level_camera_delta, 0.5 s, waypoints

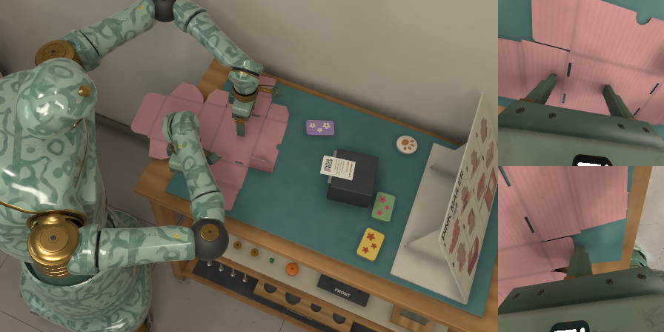R -149 1334 733, 0 100 -1, -28 -1 -96, 0. L 8 1331 900, 1 100 0, -28 0 -96, 88. Base. Camera 1358, 1 87 49, 100 -1 0

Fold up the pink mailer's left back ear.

R502489504500499500500 L500509500500499500501 B500500500
